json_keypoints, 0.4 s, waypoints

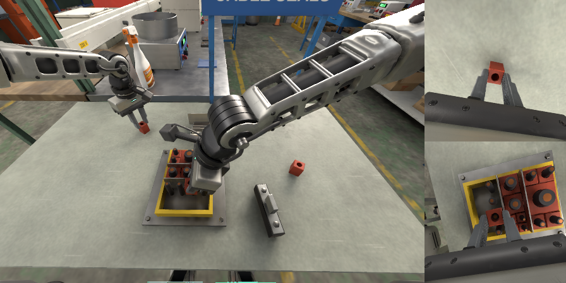R 284 49 82, 1 37 -93, 100 -1 0, 28. L 541 269 46, 0 0 -100, -81 58 0, 26. Base. Head 0 49. Camera 118 0 420, 66 0 -75, 0 -100 0
{"right": {"points": [282.7, 4.0, 193.4, 259.7, 48.9, 81.9, 307.5, 48.5, 82.1]}, "left": {"points": [541.2, 268.5, 165.6, 522.4, 282.4, 45.6, 560.1, 255.3, 45.6]}, "base": [0.0, 0.0, 0.000], "head": [0.001, 0.850]}

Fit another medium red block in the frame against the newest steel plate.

{"right": {"points": [282.6, 4.4, 193.4, 251.9, 49.1, 81.8, 315.2, 48.5, 82.1]}, "left": {"points": [541.0, 268.6, 165.3, 525.1, 280.4, 45.3, 557.0, 257.4, 45.3]}, "base": [-0.2, 0.0, 0.000]}
